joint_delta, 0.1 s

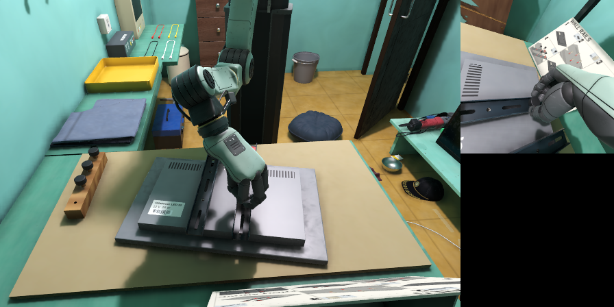R joints 4 26 86 32 -92 -56, 669 76 107, 1 0 -100, 52 85 0, 21, tips 19 36 149, 31 77 150, 8 76 150, -13 48 79. Torso joints 684. Base. Camera 1128 142 595, -76 -16 -62, -20 98 -1

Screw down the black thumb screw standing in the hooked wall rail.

R505520469523474446484t501511497i499496499m500496498r500500498 B500500500
